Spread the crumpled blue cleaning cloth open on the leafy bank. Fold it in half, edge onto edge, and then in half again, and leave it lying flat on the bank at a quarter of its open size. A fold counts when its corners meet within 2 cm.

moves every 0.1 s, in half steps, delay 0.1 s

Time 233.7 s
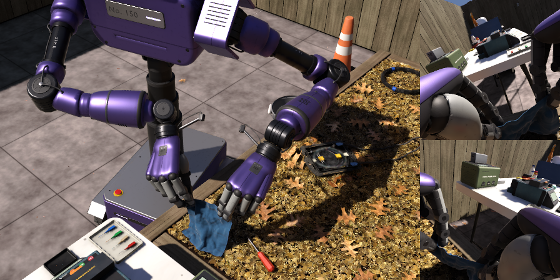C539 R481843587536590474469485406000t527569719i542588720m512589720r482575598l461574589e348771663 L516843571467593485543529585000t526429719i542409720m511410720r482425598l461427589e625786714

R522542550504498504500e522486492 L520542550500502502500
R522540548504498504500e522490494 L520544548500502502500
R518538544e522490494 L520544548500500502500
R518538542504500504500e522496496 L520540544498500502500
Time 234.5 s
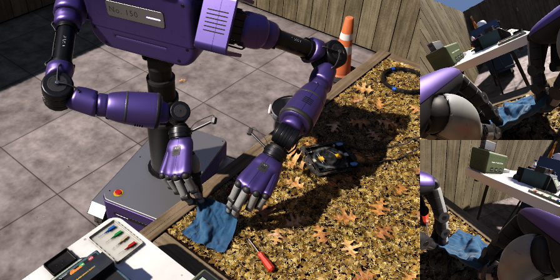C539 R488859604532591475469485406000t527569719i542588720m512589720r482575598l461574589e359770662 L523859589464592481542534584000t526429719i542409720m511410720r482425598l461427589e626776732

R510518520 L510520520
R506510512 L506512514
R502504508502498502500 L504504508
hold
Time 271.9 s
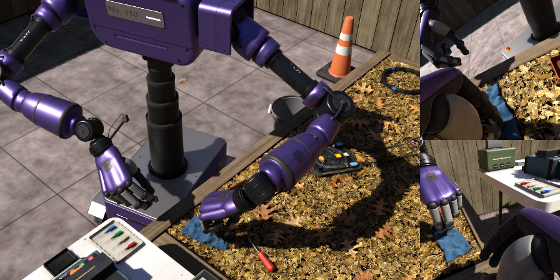C539 R442852602561579507511500401026t526556718i542608719m511608719r483570616l463568605e289776691 L511866569503600498589496455000t527427717i542409719m511410719r483428608l462430598e615778639

L502498502500500502500t500508500i501491501m500490500r500500503l501501502
L504498502502500504500t502509499i502482501m500486500r501502505l500500503
L506500500502500504500t500521500i500479500m500478500r501502506l500500503
L506502498502500504500t499519500i499485500m500484500r500500504l500500503
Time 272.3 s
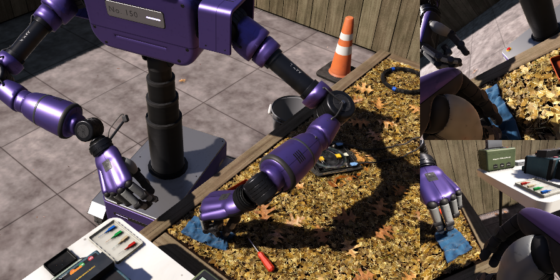C539 R442852602561579507511500401026t526556718i542608719m511608719r483570616l463568605e289776691 L511866569501600499589498455011t528434717i543396720m511398719r483430612l462431600e615778639

L506500500502500506500i499492499r499499503
L506500500502500506500l501501502
L508500498502500504500i500499500r500500501l501501502
L506502498504500504500
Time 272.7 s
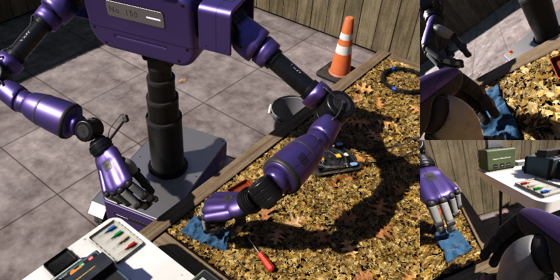C539 R442852602561579507511500401026t526556718i542608719m511608719r483570616l463568605e289776691 L512866569497600500589503455039t526451717i542385719m511385719r482429615l462431603e615779640

L506504500502500504500
L506510502502500502500
L504516502
L502520502500500500500
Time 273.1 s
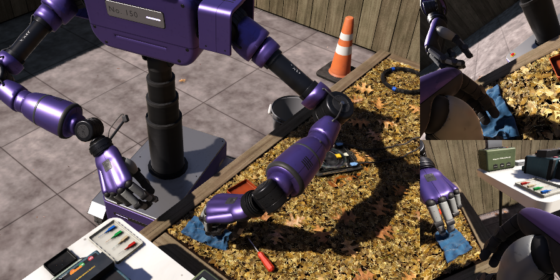C539 R442852602561579507511500401026t526556718i542608719m511608719r483570616l463568605e289776691 L513867568494600503589507455040t526451717i542385720m511385719r483430616l463432604e614781640

L502520502
L504514502500498502500
L502510502
L502510502500500500500
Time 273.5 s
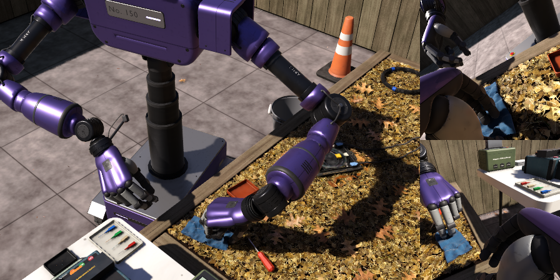C539 R442852602561579507511500401026t526556718i542608719m511608719r483570616l463568605e289775691 L513871568493600503589507455040t526451717i542385720m511385719r483430616l463432604e613783641

Lt500501501
hold
Lt499502501
hold
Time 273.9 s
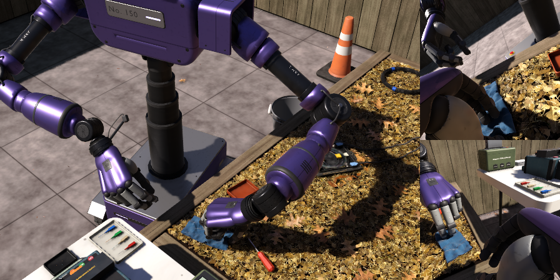C539 R442852602561579507511500401026t526556718i542608719m511608719r483570616l463568605e289776691 L513871568495600503589506455039t527450717i542385720m511385719r483430616l463432604e613783640

L502510504500500502500t499503501
L500510504498500498500
L500508506496500496500t499504501
L500508506496500494500t498504501
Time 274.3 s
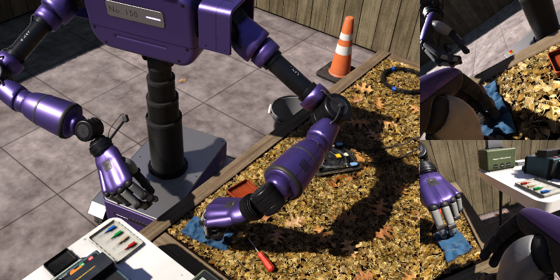C539 R442852602561579507511500401026t526556718i542608719m511608719r483570616l463568605e289776691 L513872568498600501589502455039t527450718i542385720m511385719r483430616l463432604e613782640

L502506504496500496500
Lt499505500
hold
hold
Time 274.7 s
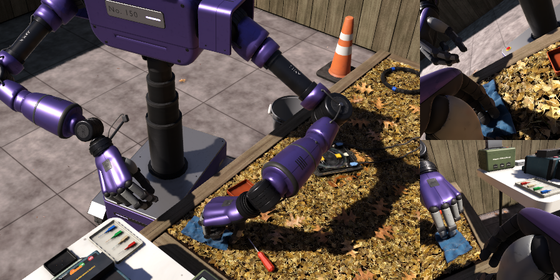C539 R442852602561579507511500401026t526556718i542608719m511608719r483570616l463568605e289776691 L512872568500600500589500455042t525454718i542385719m511385719r483430616l463432604e614781640

Lt500501500
L502506502t501492500i500507500m500507500
Lt501498500i500501500m500500501
L500506504t501492498i499503499m500502499r500500498l500500498
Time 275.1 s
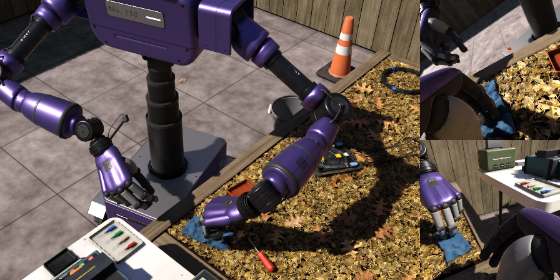C539 R442852602561579507511500401026t526556718i542608719m511608719r483570616l463568605e289776691 L512872568500600500589500455039t526453718i542387720m511388719r483430616l463432604e614782640

L498506506t501485497i499507498m500505498r500500495l501499495
L496506506t502481496i499509498m500508497r500500495
L496504504r500500495l501499496
L498502504t501493498i499505499m500504499r500500495l501499496
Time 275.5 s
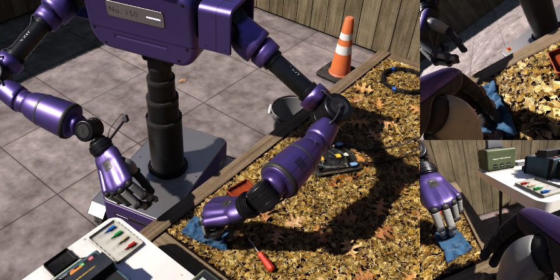C539 R442852602561579507511500401026t526556718i542608719m511608719r483570616l463568605e289776691 L511872569500600500589500455016t527436715i541394718m511394717r483430611l463431599e613782640

L498502504500500498500t500497499r500499495l501499496
L498502504t500498500i500502500m500502500r500499495l501499496
L498502504t500498500i500502500m500502500r499499495l500499496
L498500504t500497500i500502500m500502500r499499495l500499496
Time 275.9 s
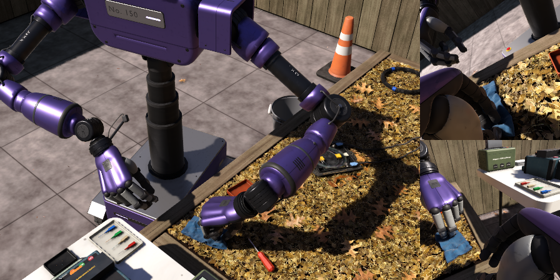C539 R442852602561579507511500401026t526556718i542608719m511608719r483570616l463568605e289776691 L510872569501600500589500455007t528432714i540398717m511397716r483429605l463429594e613783639

Lt500497500i500502500m500503500r499499495l500499496
Li500502500r500498497l500499497
Li500502500m500502500r500498498l500499498
Lt499501501i500501501m500501501r500497498l500499499
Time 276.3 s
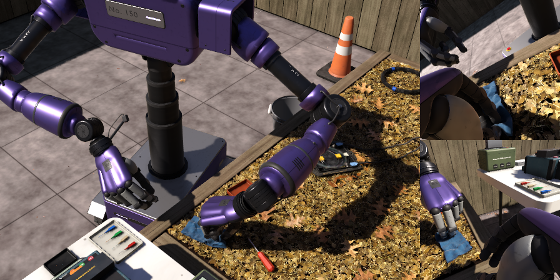C539 R442852602561579507511500401026t526556718i542608719m511608719r483570616l463568605e289776691 L510872569500600500589500455002t528429714i540401717m511400716r483428599l462427589e612783639

Lt499503501i500500501m500500501
Lt499504502m500499501r499497499
Lt499504502m500499501r499498499
Lt499503501i501499501r499499500
L502502502498500500500t500503501r500501501l501501502
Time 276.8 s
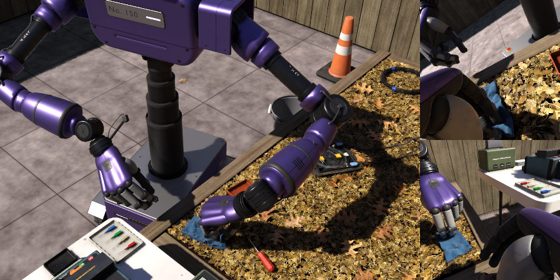C539 R442852602561579507511500401026t526556718i542608719m511608719r483570616l463568605e289776691 L510872569500600500589500455007t527434716i541401718m511400718r482425598l461427589e613783640

Lr500501503l501502503
L502504504t500497499i500501500m500502500r500501504l502502504
L500504506t501490497i499504499m500505499r500500502l501501502
L496504508t501487496i499505499m500506498r500499499l501499499
L496504506r500499497
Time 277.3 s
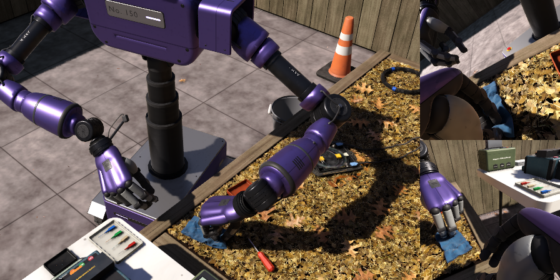C539 R442852602561579507511500401026t526556718i542608719m511608719r483570616l463568605e289776691 L510872570500600500589500455003t527431715i541403718m511402718r482426602l462429593e613783640

L496502506i500503499r499499497l500499497
L494502508i500503499m500502499r499499497l500499498
L494502508t500494498
L496502506
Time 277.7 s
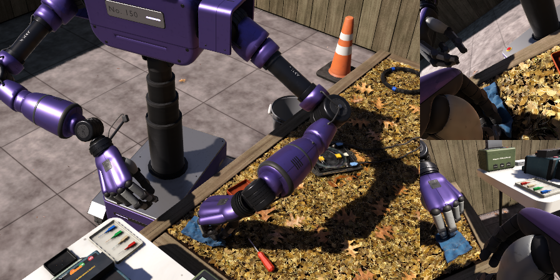C539 R442852602561579507511500401026t526556718i542608719m511608719r483570616l463568605e289776691 L508872570500600500589499455000t527428714i541405717m511406716r482425598l461427589e612783640

hold
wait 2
L500498502
L500494504
L500490504t501493498
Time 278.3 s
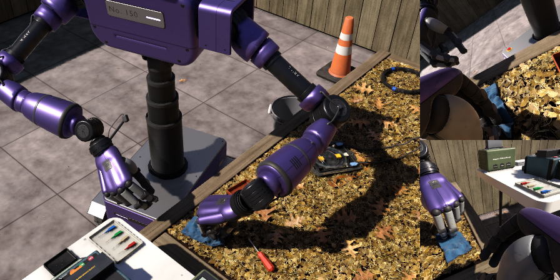C539 R442852602561579507511500401026t526556718i542608719m511608719r483570616l463568605e289776691 L508872571500600500589500454000t527428714i541405717m511406716r482425598l461427589e612783640

L500484504
L498478504i499504499
L496476506500500498500
L494474506498500496500m500502500
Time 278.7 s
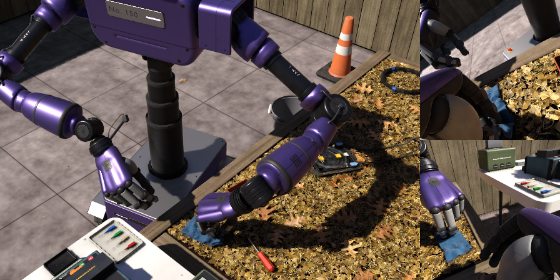C539 R442852602561579507511500401026t526556718i542608719m511608719r483570616l463568605e289775691 L507869571500600499589499455000t527427714i541405718m511406716r482425598l461427589e613782639

L494476506498500494500
L494478504498500496500
L496484504t501493498m499502499
L500490504500500500500
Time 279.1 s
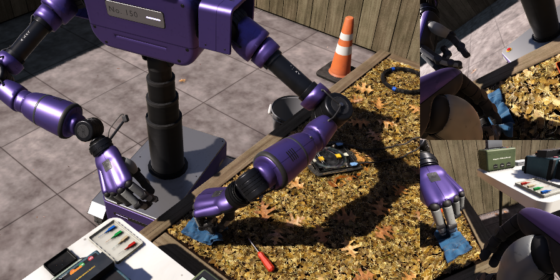C539 R442852602561579507511500401026t526556718i542608719m511608719r483570616l463568605e289775691 L505864572505600498589495455000t527427714i541405718m511406717r482425598l461427589e613779637

L502496502i499505499
Lt501493498m500502499
hold
Lt501492497m500503499
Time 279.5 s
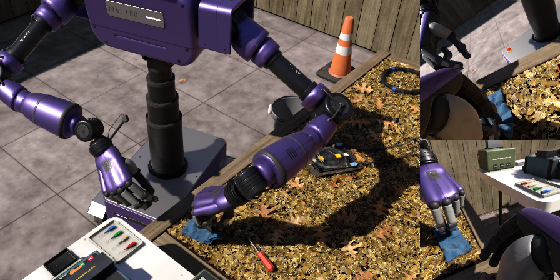C539 R442852602561579507511500401026t526556718i542608719m511608719r483570616l463568605e289776691 L505863572505600498589495454000t527427715i541405718m510406716r482425598l461427589e613779637

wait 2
Lt501492498i499505498
R500498508498500502500 L498498504498500498500
R496498516 L494496506496498496500
R490498532496500502500 L488492510494498492500t501491497i499506498m500503499
